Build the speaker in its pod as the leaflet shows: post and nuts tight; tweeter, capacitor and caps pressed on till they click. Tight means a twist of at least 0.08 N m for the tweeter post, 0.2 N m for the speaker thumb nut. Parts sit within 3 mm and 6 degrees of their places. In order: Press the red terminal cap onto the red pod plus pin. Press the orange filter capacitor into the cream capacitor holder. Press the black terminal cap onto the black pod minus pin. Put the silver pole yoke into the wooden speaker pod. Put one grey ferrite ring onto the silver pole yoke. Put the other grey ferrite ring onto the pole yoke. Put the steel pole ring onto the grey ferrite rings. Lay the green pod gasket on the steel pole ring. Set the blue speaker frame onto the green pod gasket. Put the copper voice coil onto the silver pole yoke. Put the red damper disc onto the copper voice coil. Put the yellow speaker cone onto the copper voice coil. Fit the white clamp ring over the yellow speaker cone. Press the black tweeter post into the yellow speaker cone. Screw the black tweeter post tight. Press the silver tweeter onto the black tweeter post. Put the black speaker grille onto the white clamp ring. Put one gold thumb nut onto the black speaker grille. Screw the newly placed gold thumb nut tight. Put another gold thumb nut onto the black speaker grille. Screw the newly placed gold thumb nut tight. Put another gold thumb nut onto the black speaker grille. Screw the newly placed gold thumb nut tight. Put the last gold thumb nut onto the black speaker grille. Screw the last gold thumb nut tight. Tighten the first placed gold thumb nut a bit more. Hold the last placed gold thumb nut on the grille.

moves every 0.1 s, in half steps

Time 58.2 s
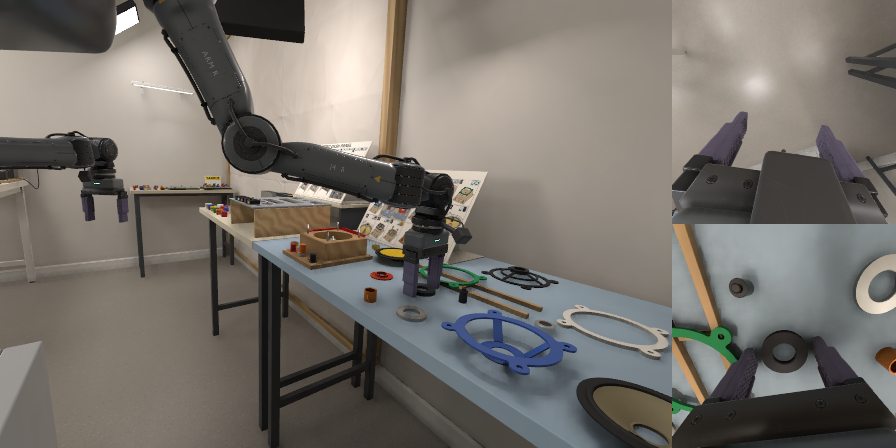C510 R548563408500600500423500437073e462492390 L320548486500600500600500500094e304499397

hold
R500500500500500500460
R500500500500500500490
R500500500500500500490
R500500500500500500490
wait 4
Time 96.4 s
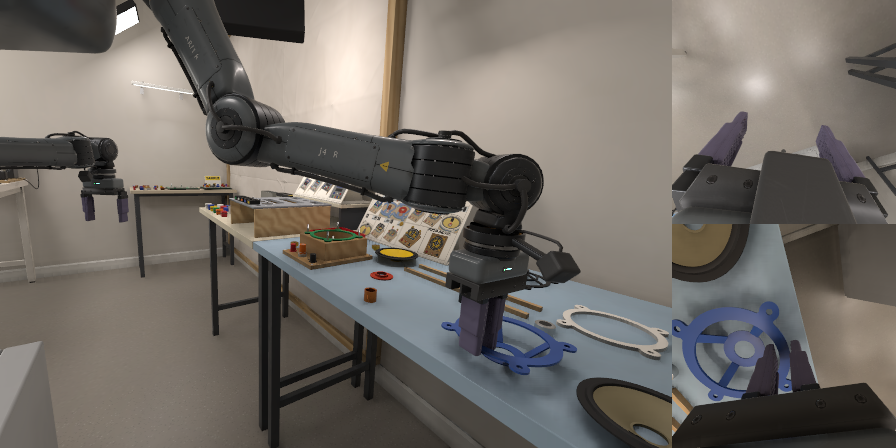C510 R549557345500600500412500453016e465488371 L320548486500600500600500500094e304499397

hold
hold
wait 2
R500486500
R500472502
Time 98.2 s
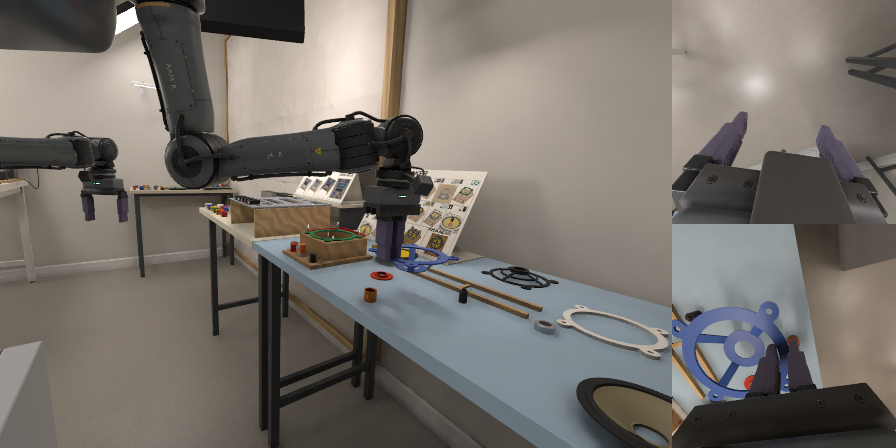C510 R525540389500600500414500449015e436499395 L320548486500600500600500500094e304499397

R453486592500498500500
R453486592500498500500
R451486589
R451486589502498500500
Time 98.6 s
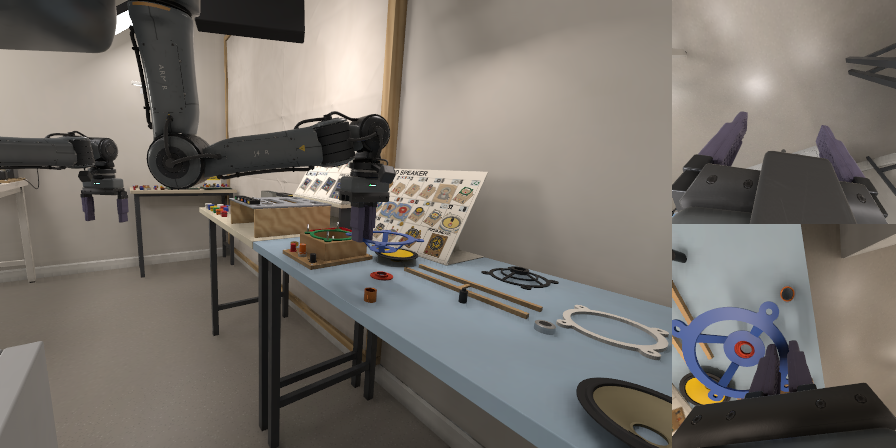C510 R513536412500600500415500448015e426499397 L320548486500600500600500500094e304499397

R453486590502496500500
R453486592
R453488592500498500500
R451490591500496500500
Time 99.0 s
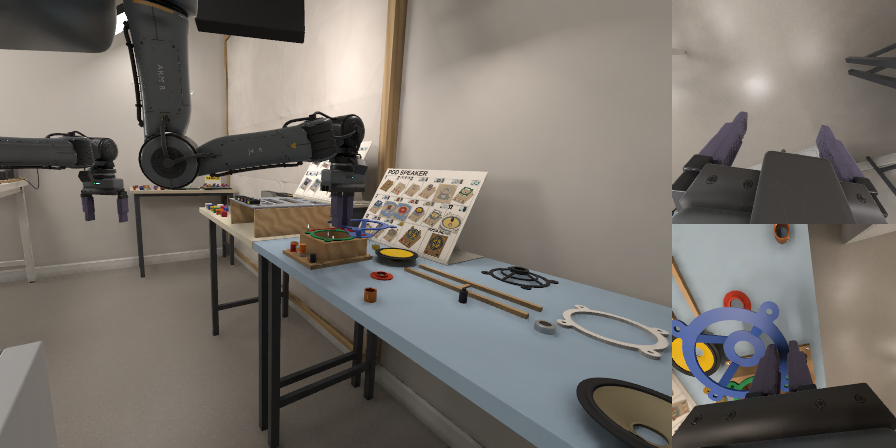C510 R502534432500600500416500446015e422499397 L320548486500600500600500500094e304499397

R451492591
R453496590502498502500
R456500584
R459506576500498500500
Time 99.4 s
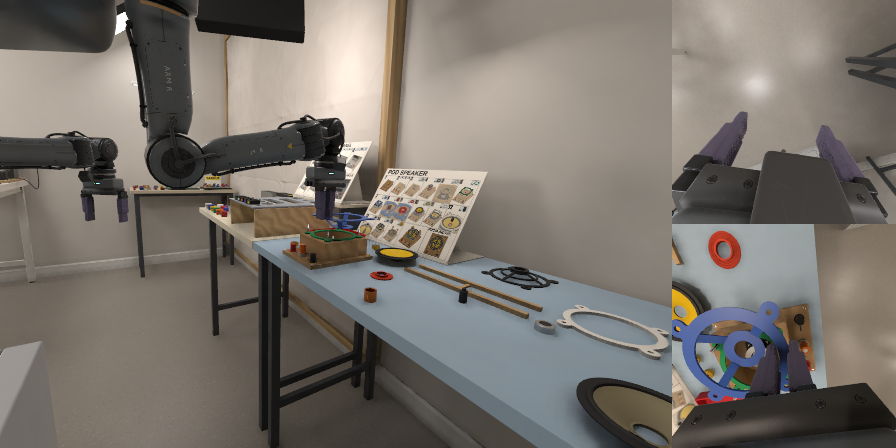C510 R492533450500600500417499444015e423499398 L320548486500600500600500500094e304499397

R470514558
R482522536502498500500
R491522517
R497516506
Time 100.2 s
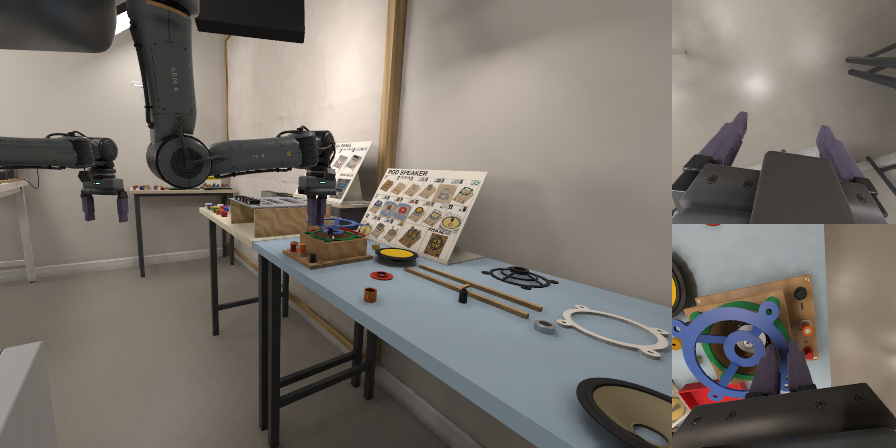C510 R486539461499600500418500443015e425499398 L320548486500600500600500500094e304499397

hold
hold
R502502498
R500506498
R500508498
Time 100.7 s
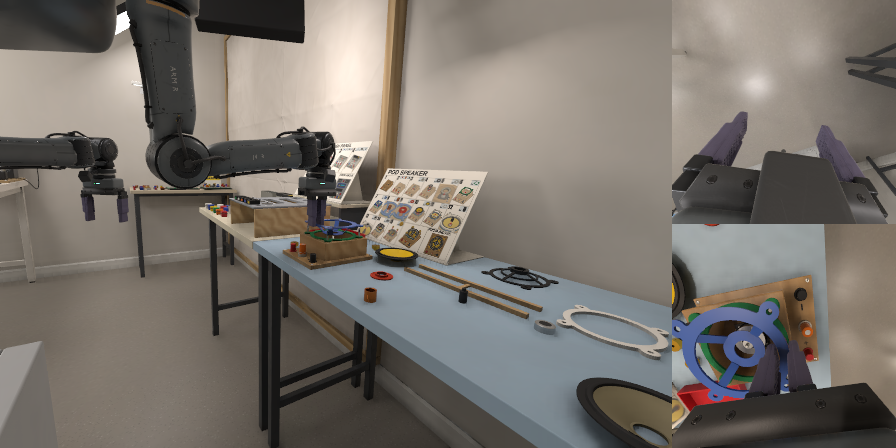C510 R486540461499600500418500443015e424499398 L320548486500600500600500500094e304499397

R500510498
R500510500
R500510500
R502510500
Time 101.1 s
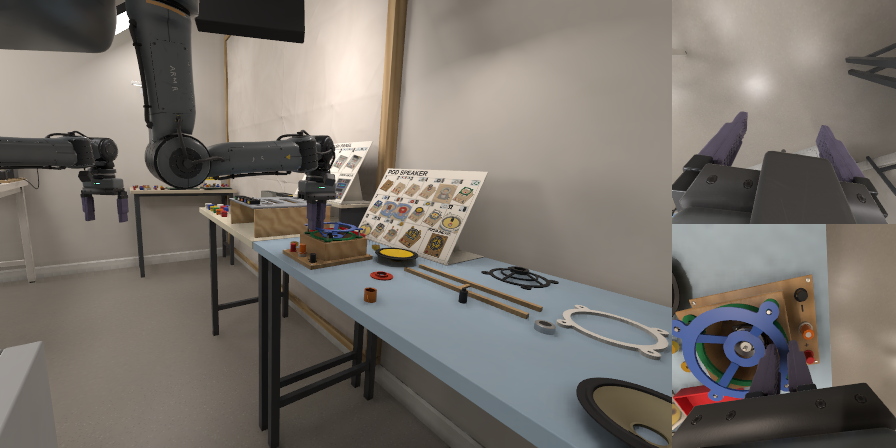C510 R486542461499600500418499443015e425499397 L320548486500600500600500500094e304499397

R502510500
R500510500
R500510500
R500510500
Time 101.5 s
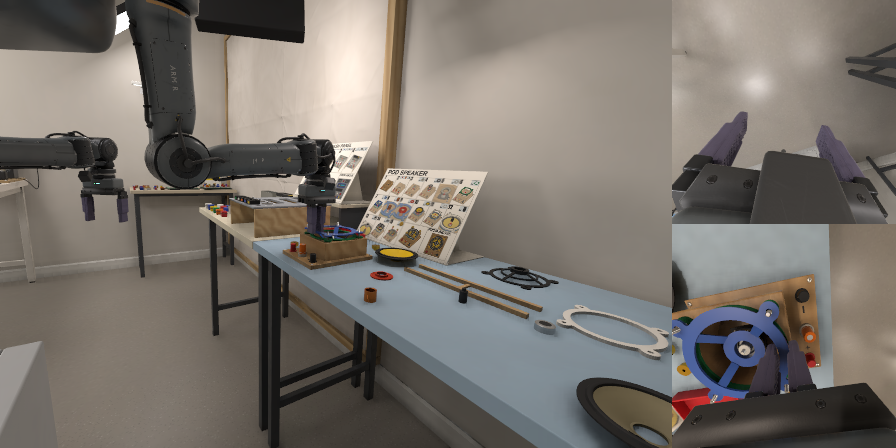C510 R486545461499600500418500443015e425499396 L320548486500600500600500500094e304499397

R500510500
R500510500
R500508500
R500506500
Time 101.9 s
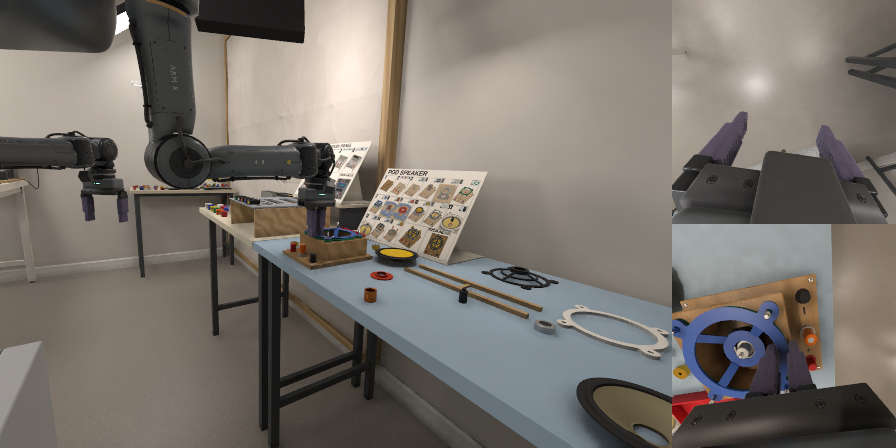C510 R486547461499600500418500443015e425499396 L320548486500600500600500500094e304499397

hold
hold
R500500500
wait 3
R500500500500500500510
R500500500500500500508
hold
hold
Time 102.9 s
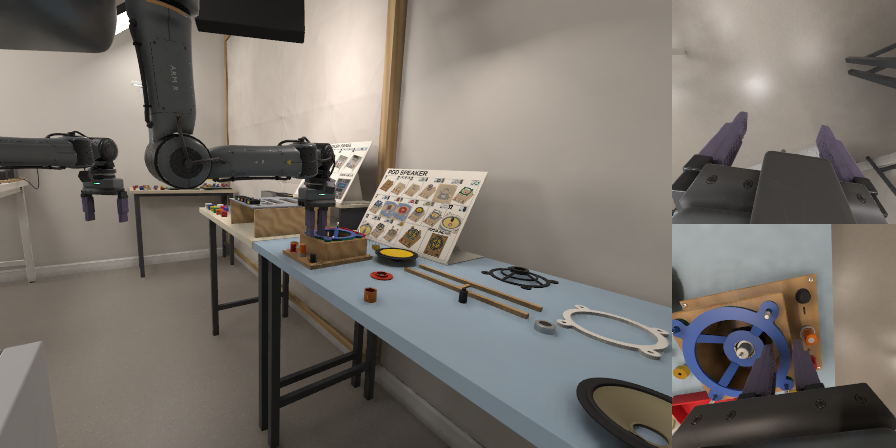C510 R486547461499600500418499443025e425499396 L320548486500600500600500500094e304499397

R500496500
R500482500
R502468498500500500518
R506458491
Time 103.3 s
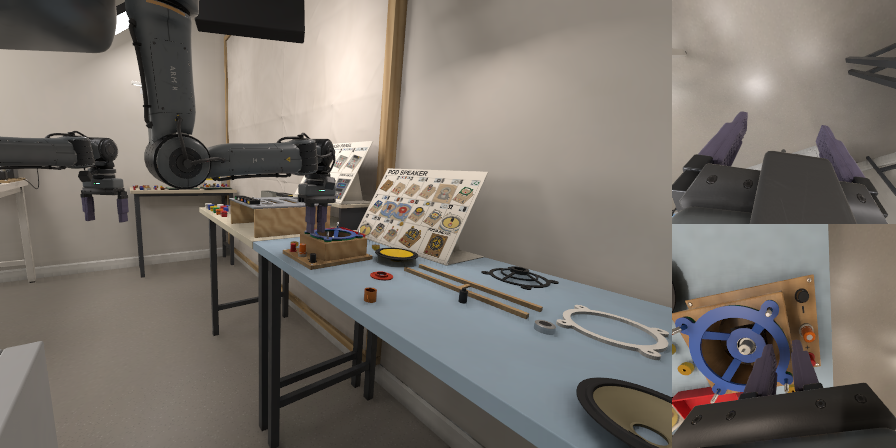C510 R486543461499600500418500443023e425499397 L320548486500600500600500500094e304499397

R515458472
R528472442
R538490419
R544504408500502500500
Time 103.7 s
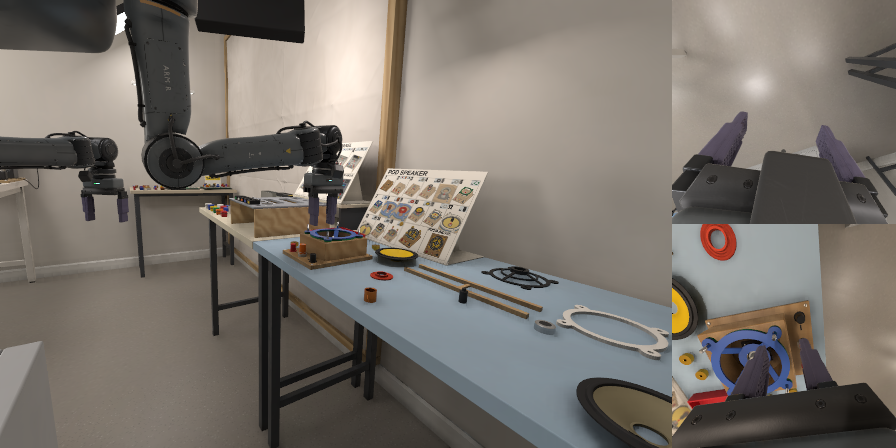C510 R492537449499600500418500443041e421499397 L320548486500600500600500500094e304499397

R546514406
R546520404
R546524404
R546526404498502498500
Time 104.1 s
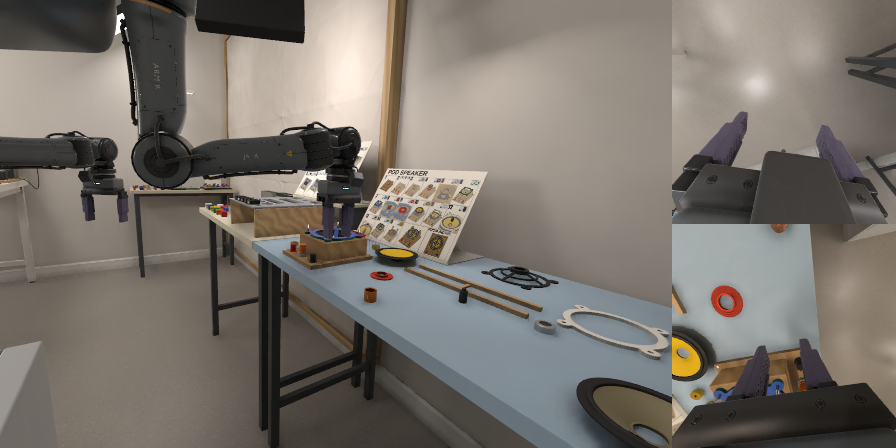C510 R502541427499600501417500444041e420499396 L320548486500600500600500500094e304499397

R546526406
R546526406
R546524408500502500500
R543522414
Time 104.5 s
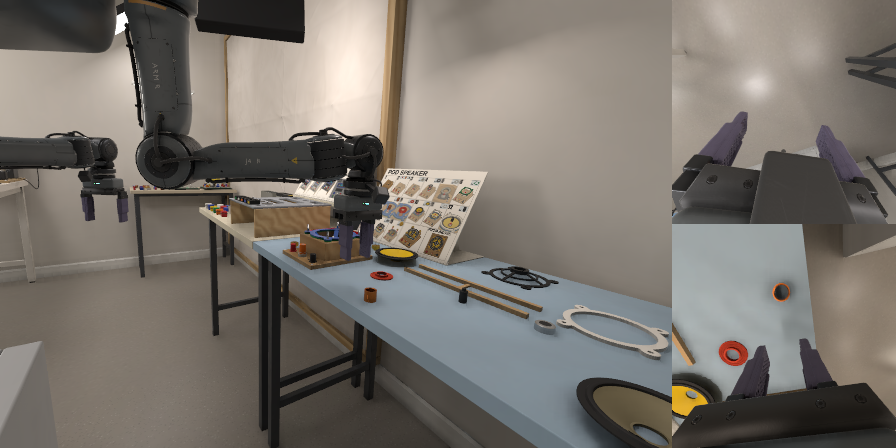C510 R511546409500600500417500445041e424499395 L320548486500600500600500500094e304499397

R536522427
R527522446
R518518464
R507516485
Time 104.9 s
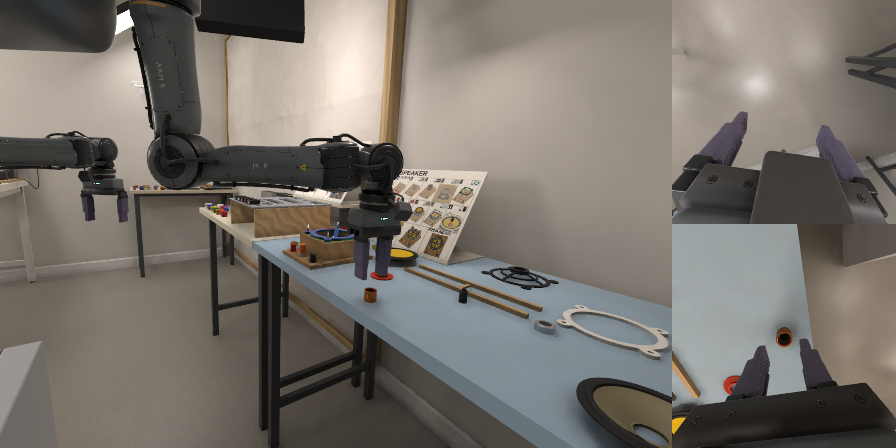C510 R519551394500600501416500445041e430499393 L320548486500600500600500500094e304499397

R501514496
hold
hold
hold
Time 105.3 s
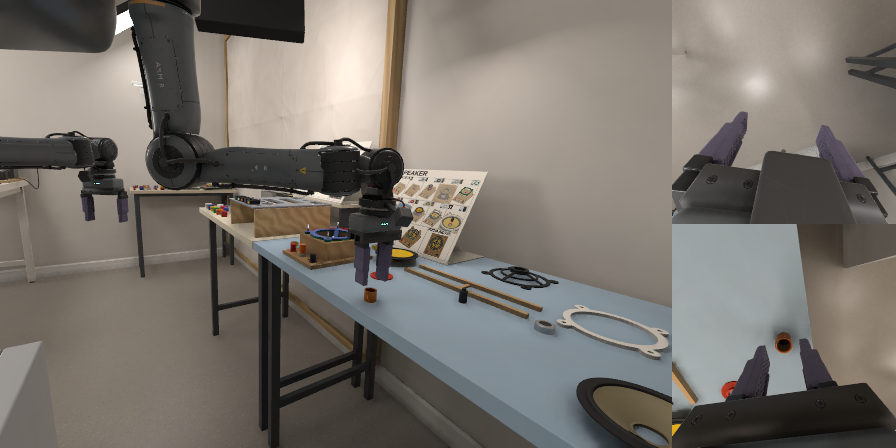C510 R519553393500600500416500445041e430499392 L320548486500600500600500500094e304499397

R500510502
R500522502
R500528502
R500528502
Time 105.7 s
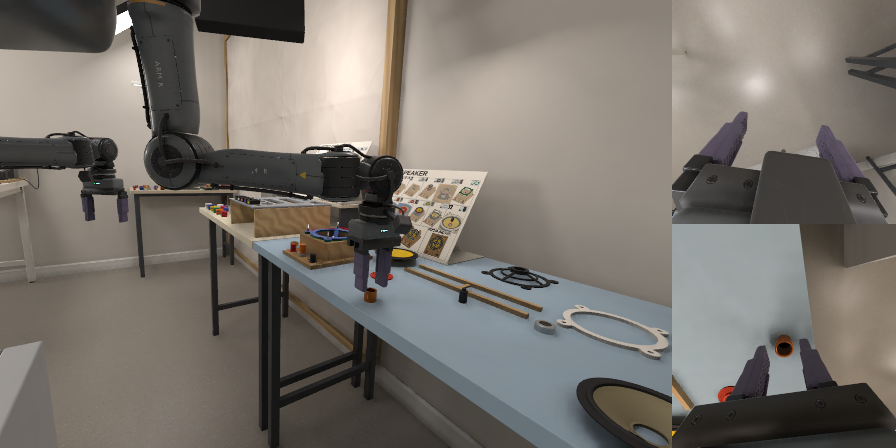C510 R519557394500600500416500445041e430499391 L320548486500600500600500500094e304499397

R500522500
R500512500
R502504500
hold
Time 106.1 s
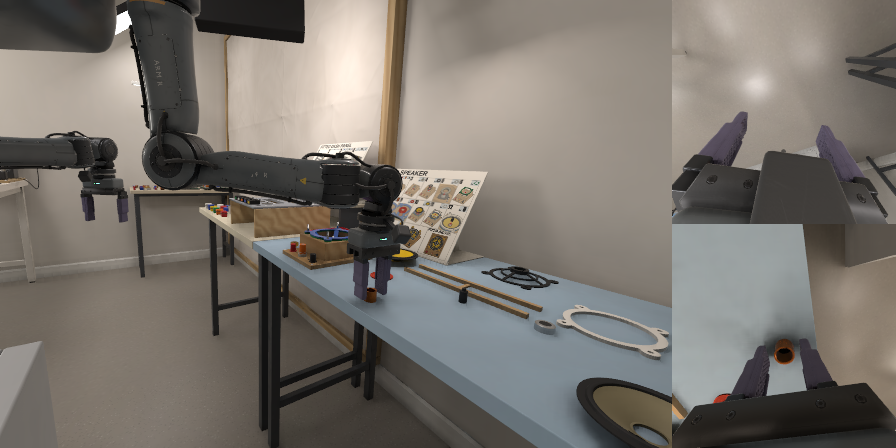C510 R519561394500600500416500445041e430499389 L320548486500600500600500500094e304499397

R500500500
R498500500500500500460
hold
R500500500
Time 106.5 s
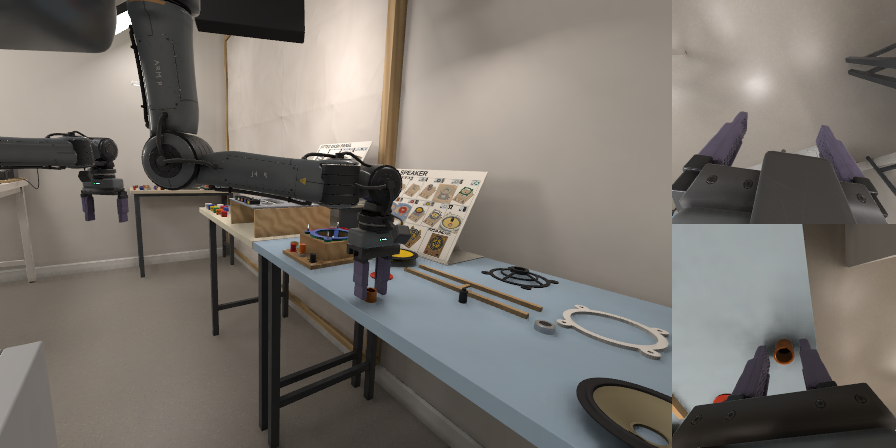C510 R519561394500600500416500445033e430499389 L320548486500600500600500500094e304499397

hold
hold
hold
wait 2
R500488500
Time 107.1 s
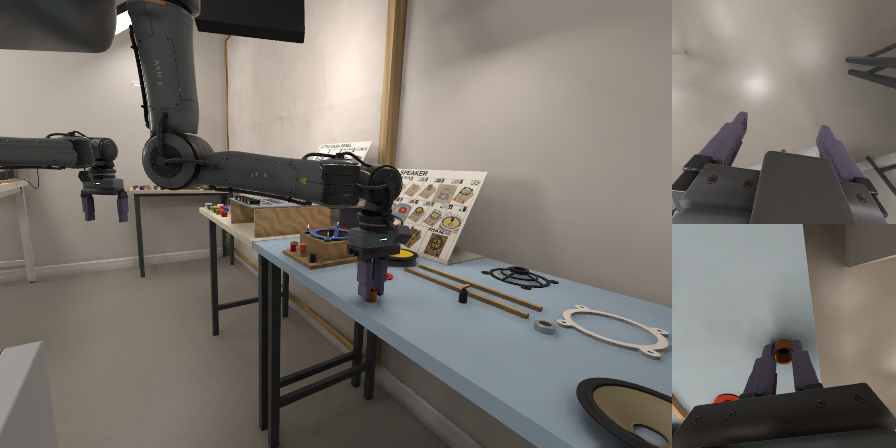C510 R519560394500600500416500445023e430499389 L320548486500600500600500500094e304499397

R500474502
R498460510
R494452523
R488456549
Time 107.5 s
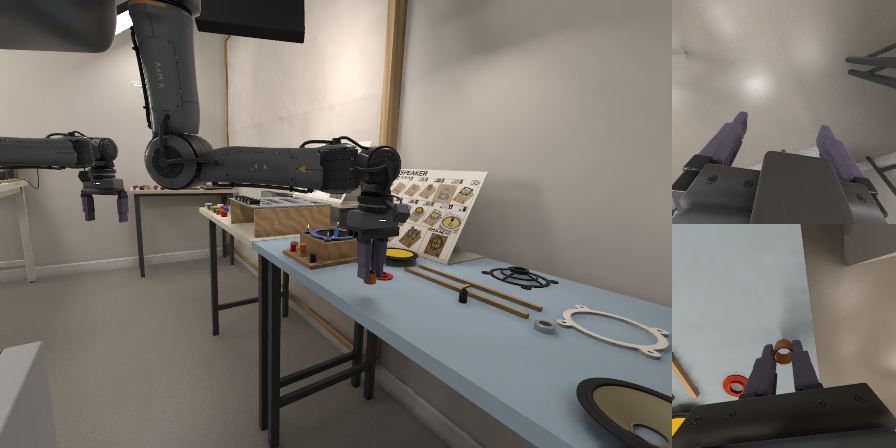C510 R518551398500600500416500445023e429499393 L320548486500600500600500500094e304499397

R480464574
R475470589
R475472593
R477474593
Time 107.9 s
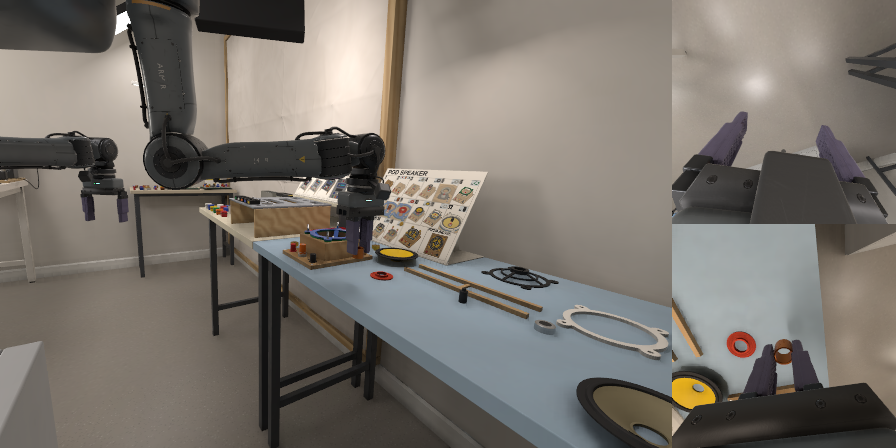C510 R513545415500600500416500445023e426499395 L320548486500600500600500500094e304499397

R477476593
R477476593
R477474593
R475478593
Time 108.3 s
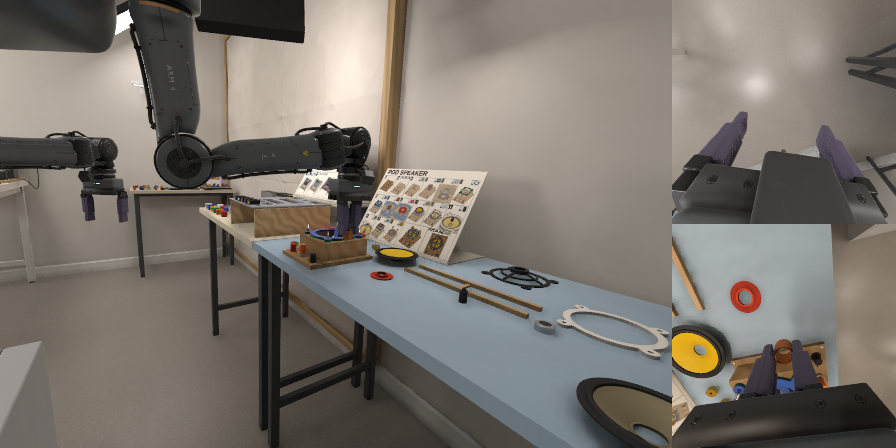C510 R507539438500600500416500445023e428499397 L320548486500600500600500500094e304499397

R474482595
R474486597
R476492595
R477502588
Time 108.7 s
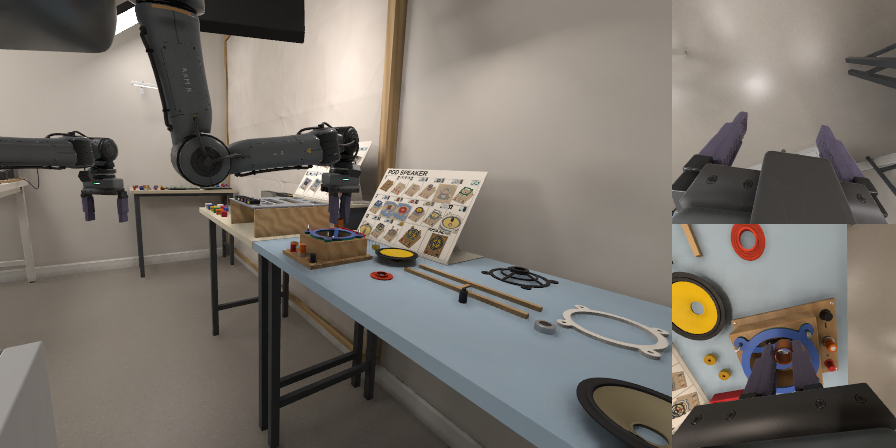C510 R502536457500600500416500445023e433498402 L320548486500600500600500500094e304499397

R479510576
R487520553
R493528529
R496524512
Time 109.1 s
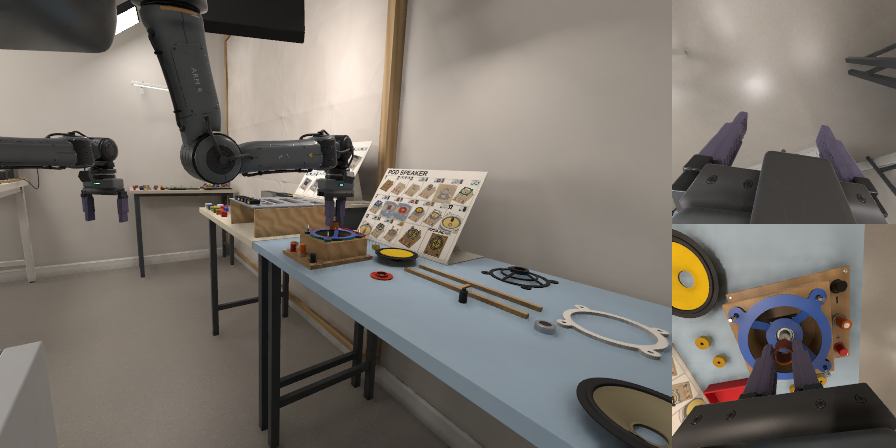C510 R499540470500600500416500445023e437497406 L320548486500600500600500500094e304499397

R498516502
R500512500
R500510500
hold
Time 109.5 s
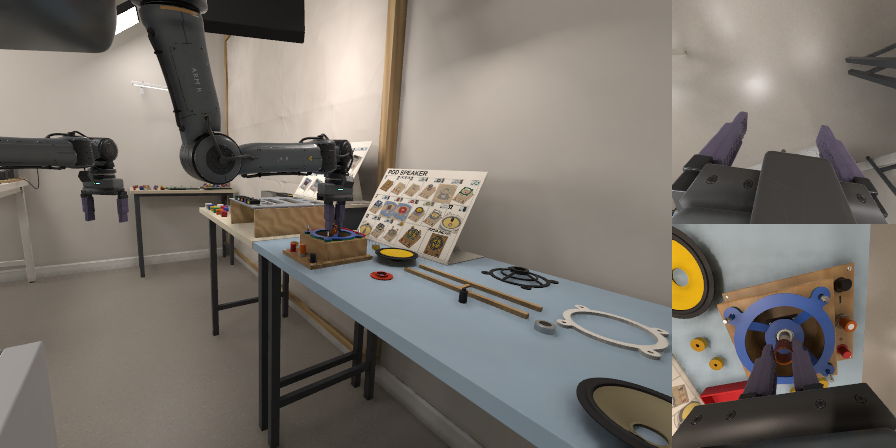C510 R499544470500600500416500445023e437497405 L320548486500600500600500500094e304499397

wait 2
R500502500
R500506498
R498508498
R498510498
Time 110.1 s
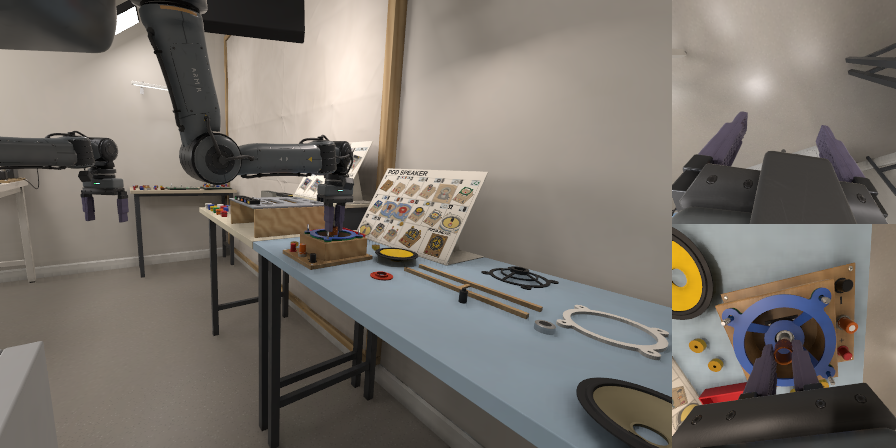C510 R498545470500600500416500445023e437497405 L320548486500600500600500500094e304499397

R500510500
R500510500
R500510500
R500510500
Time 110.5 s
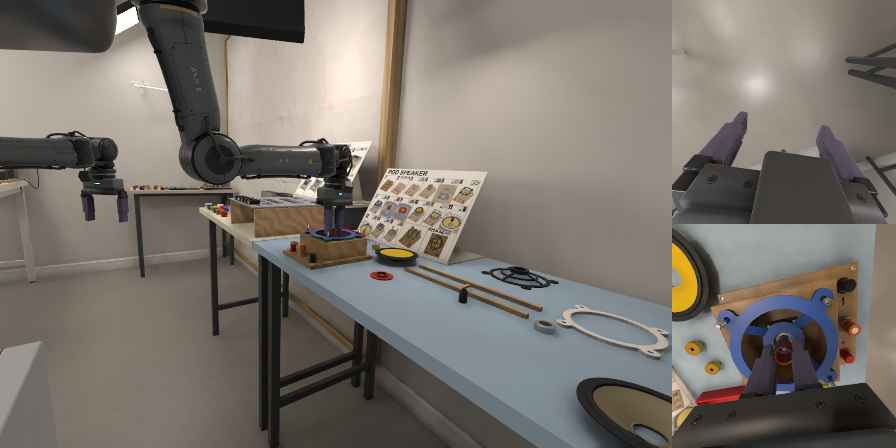C510 R498547470500600500416500445023e437497404 L320548486500600500600500500094e304499397

R500510500
R500510500
R500508500
R500508500
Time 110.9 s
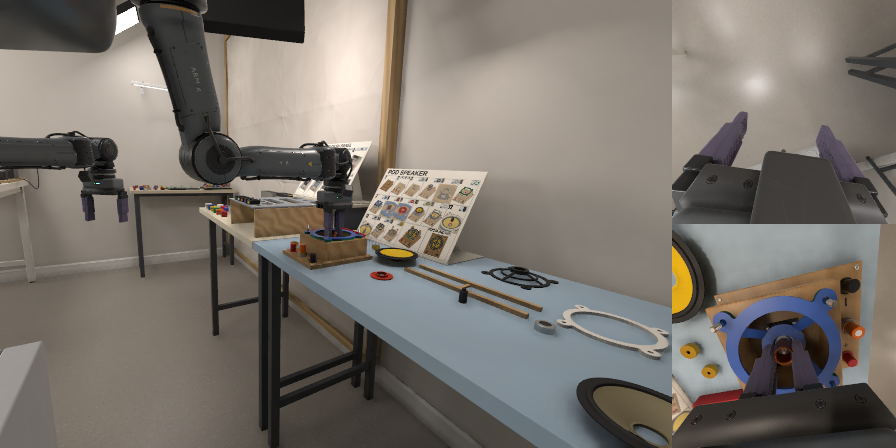C510 R498549469500600500416500445023e437497404 L320548486500600500600500500094e304499397

R500510500
R500510500
R500510500
R500508500
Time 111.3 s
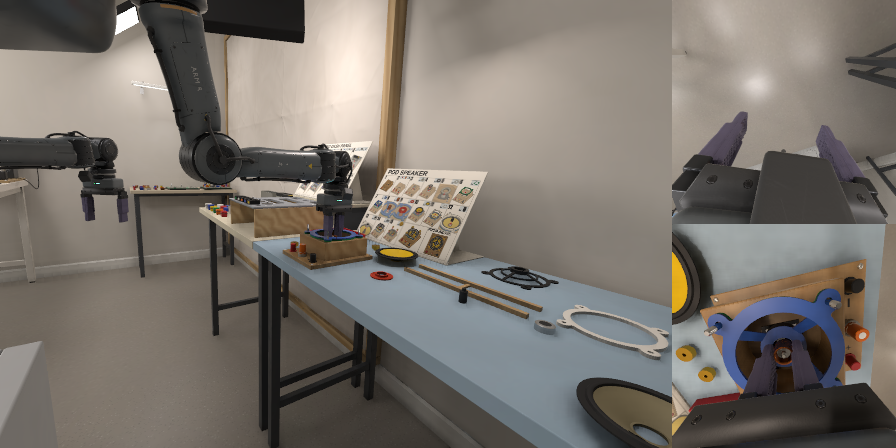C510 R498551469500600500416500445023e438497403 L320548486500600500600500500094e304499397

R500506500
hold
hold
R500502500500500500510
R500502500500500500509
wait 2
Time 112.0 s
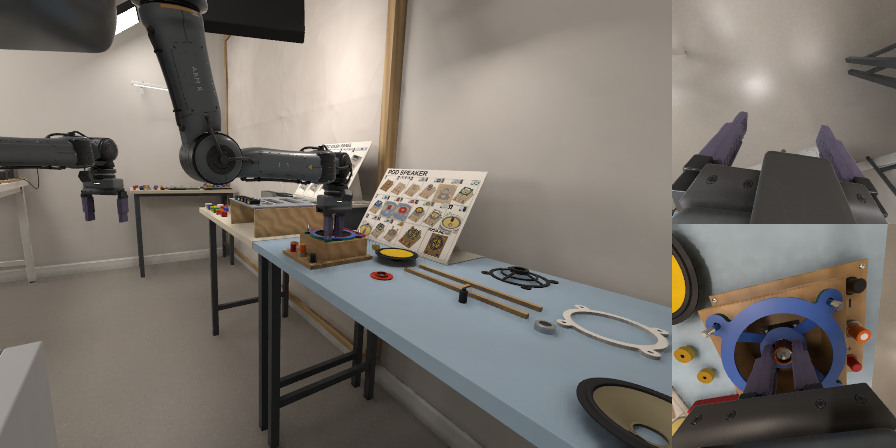C510 R498552470500600500416500445023e438497403 L320548486500600500600500500094e304499397

hold
hold
R502492500
R500480500
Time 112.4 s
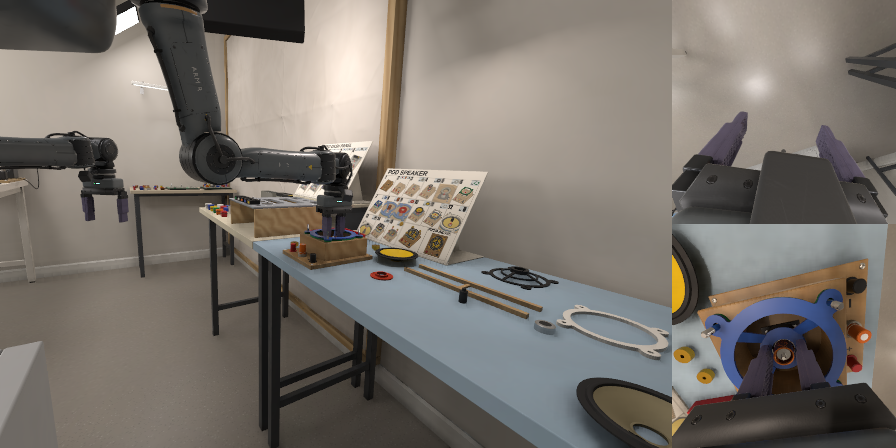C510 R498552469500600500416500445032e438497403 L320548486500600500600500500094e304499397

R500462500500500500516
R503446496
R513444482500502500500
R529456460500504500500
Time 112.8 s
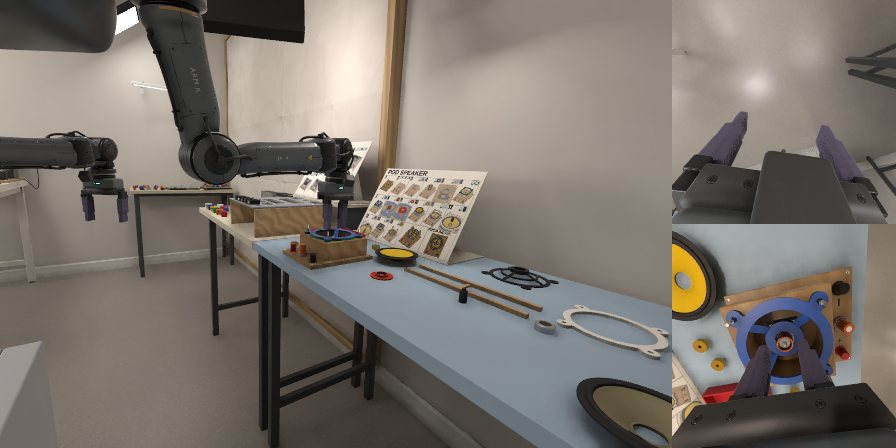C510 R500541468500600501416500446045e436497405 L320548486500600500600500500094e304499397

R542472442500504500500
R550488433498504500500
R552504432498504500500
R551520435500504500500
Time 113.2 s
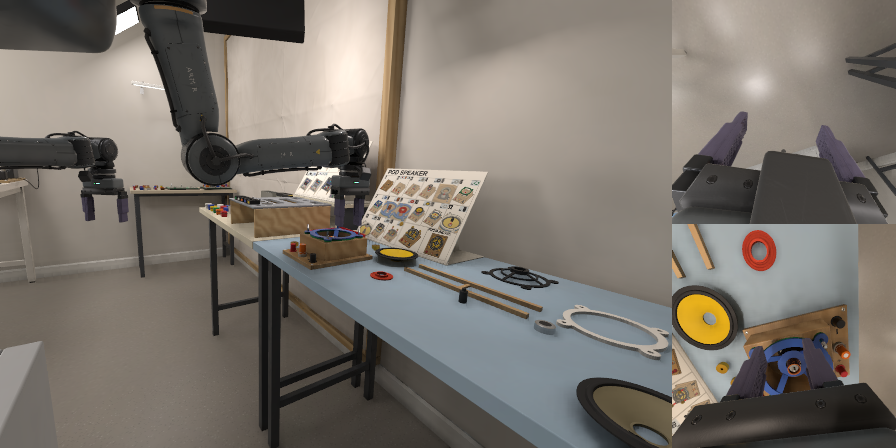C510 R510538454500600500414500448048e437497403 L320548486500600500600500500094e304499397

R550534433500506500500
R552542428498506500500
R552542428498504498500
R550540433500504498500
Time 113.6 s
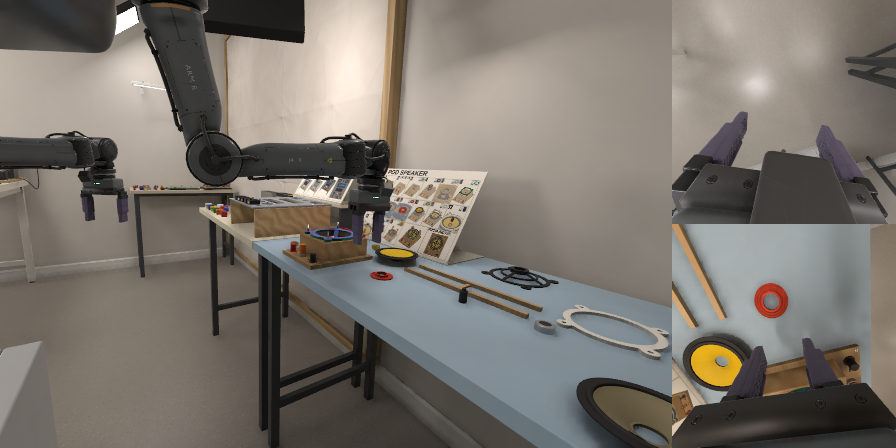C510 R520545440500600500413500451048e441497399 L320548486500600500600500500094e304499397

R539536446500504500500
R529530462500504500500
R518522479
R508518491
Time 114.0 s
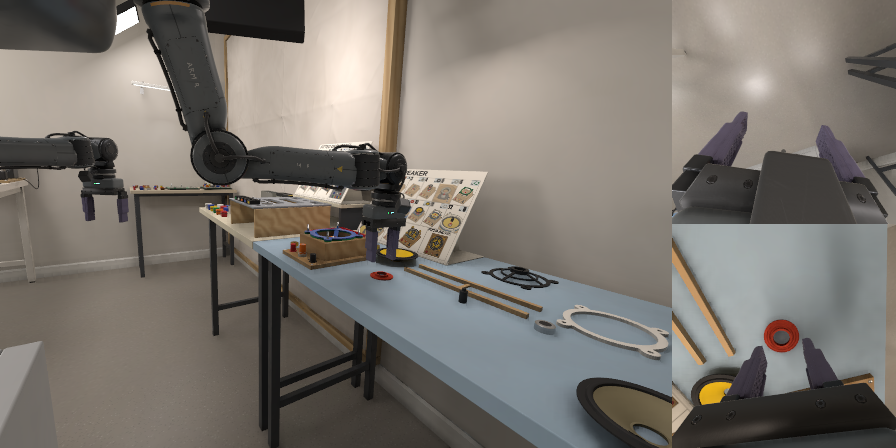C510 R529553429500600500411500454048e445497397 L320548486500600500600500500094e304499397

R500512498
hold
hold
hold
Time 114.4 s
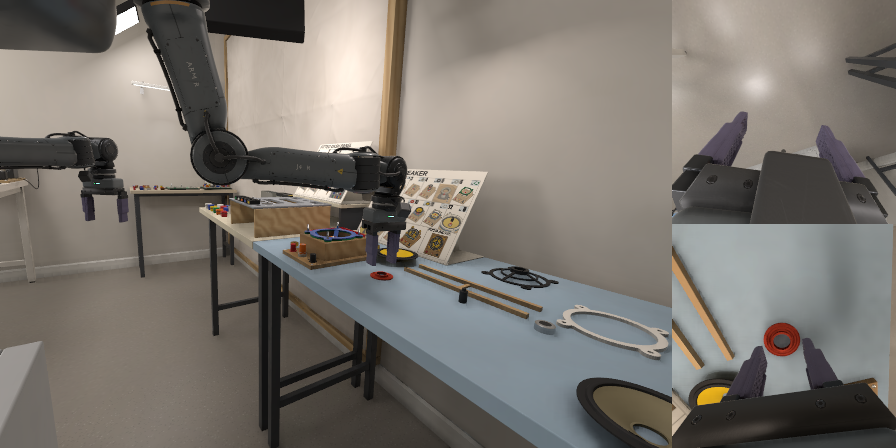C510 R529555429500600500411500454048e445497396 L320548486500600500600500500094e304499397

R502510500
R504522501
R504528501
R504530501
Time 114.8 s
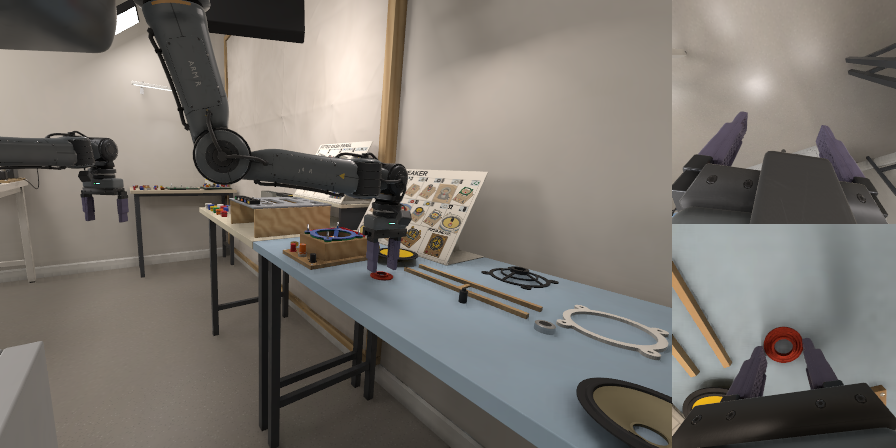C510 R529560429500600500411500454048e447497395 L320548486500600500600500500094e304499397

R502522500
R500512500
R500506500
hold
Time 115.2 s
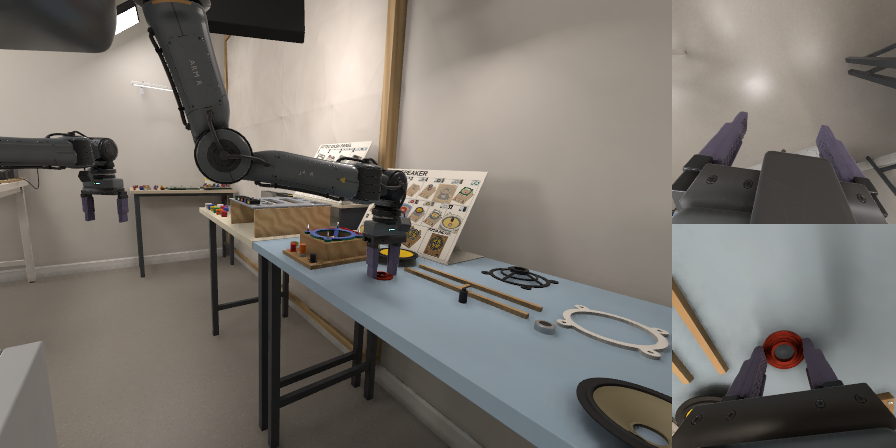C510 R530563429500600500411500454048e447497395 L320548486500600500600500500094e304499397

hold
R500500500500500500460
R500500500500500500460
R500500500500500500460
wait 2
R500500500500500500460
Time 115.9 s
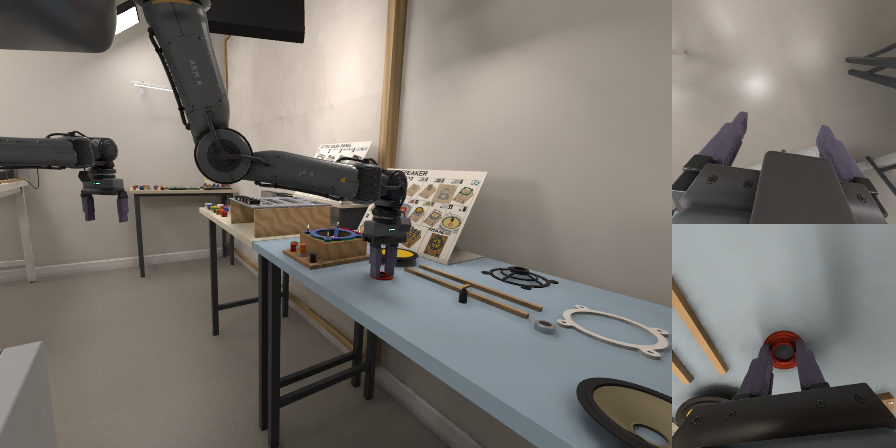C510 R530563429500600500411500454031e448497395 L320548486500600500600500500094e304499397

hold
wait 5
R500486500
R500468502
R492450513
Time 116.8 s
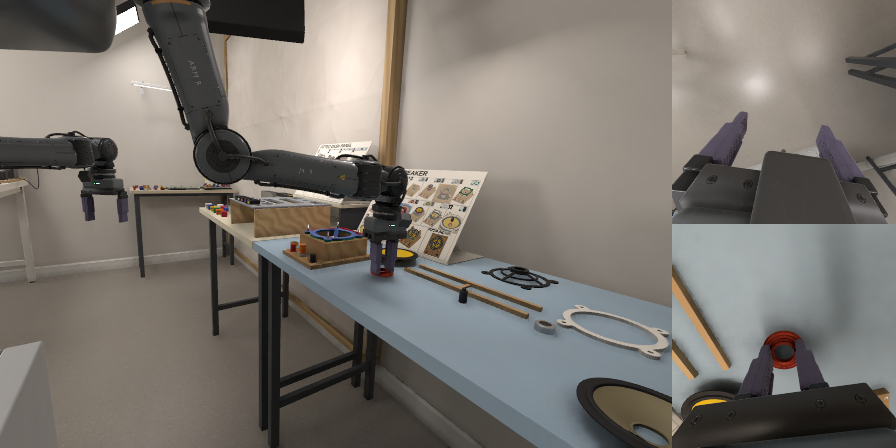C510 R530559429500600500411500454031e447497395 L320548486500600500600500500094e304499397

R479438527
R464436547
R451440565
R443448574
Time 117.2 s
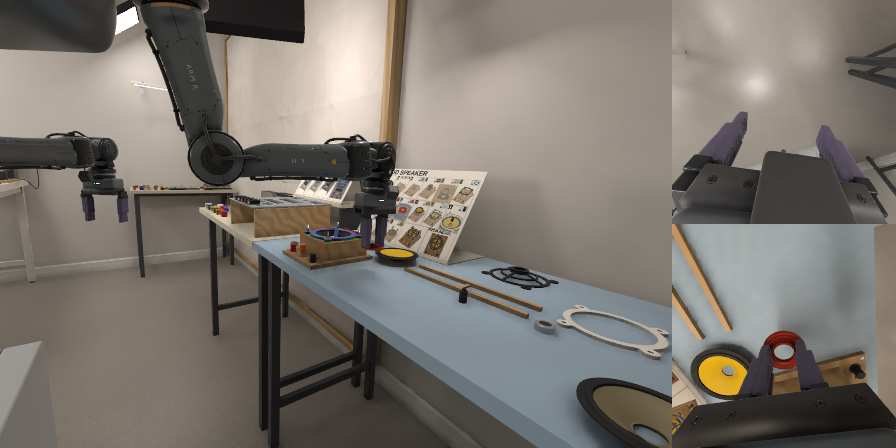C510 R522545439500600500411500454031e441497400 L320548486500600500600500500094e304499397

R443458578
R440472581
R438484583
R438498579
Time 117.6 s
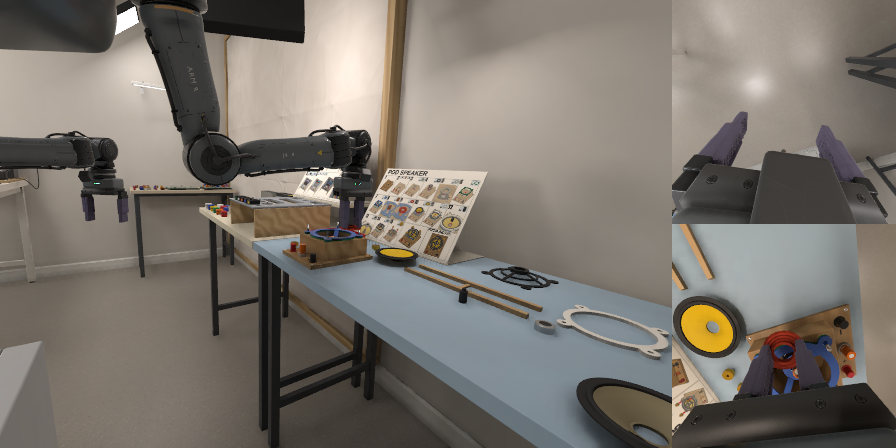C510 R508538457500600500411500454031e438497404 L320548486500600500600500500094e304499397

R444508572
R459520554
R474528534
R490526514
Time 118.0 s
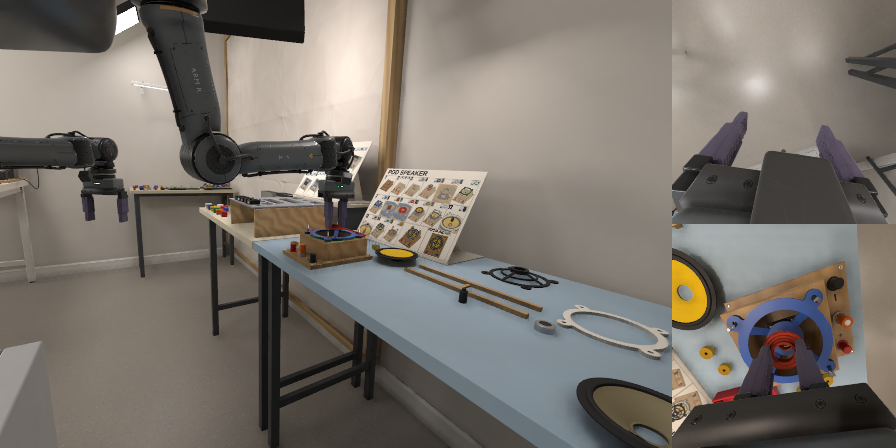C510 R499542469500600500411500454031e437497405 L320548486500600500600500500094e304499397

R497518504
R500512500
R500510500
hold
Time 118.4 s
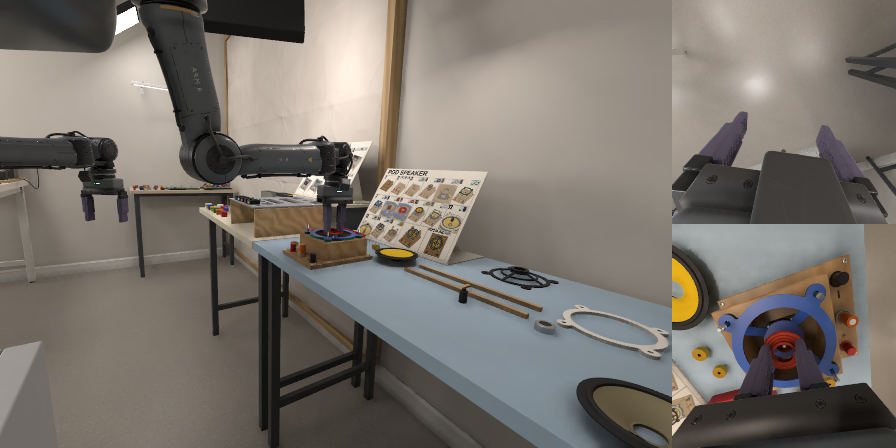C510 R498545470500600500411500454031e437497404 L320548486500600500600500500094e304499397

hold
hold
R500502498
R500506498
R500510498
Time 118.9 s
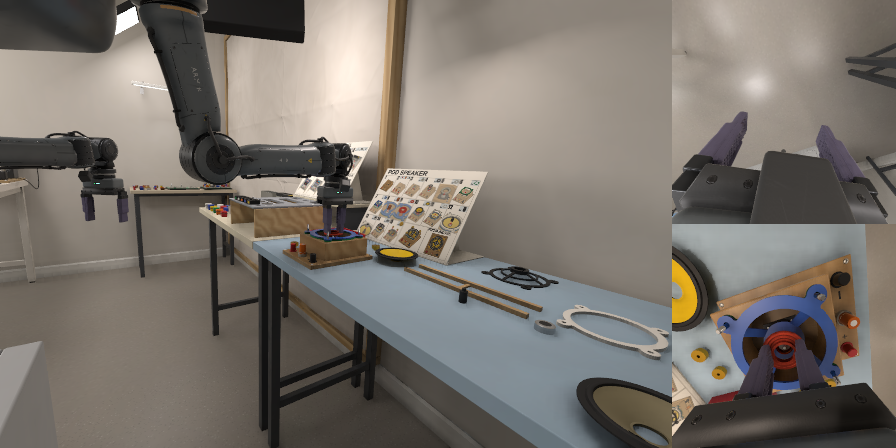C510 R499546469500600500411500454031e437497404 L320548486500600500600500500094e304499397

R500512498
R500510500
R500510500
R500510500
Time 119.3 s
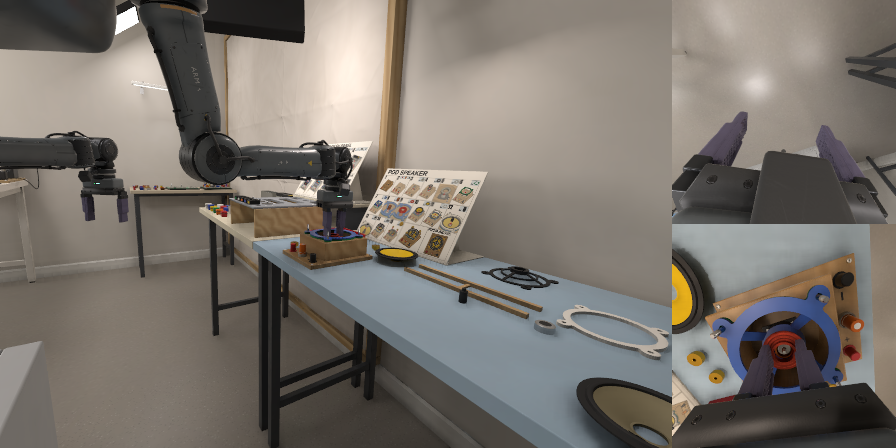C510 R499549469500600500411500454031e437497404 L320548486500600500600500500094e304499397

R500510500
R500510500
R500510500
R500510500
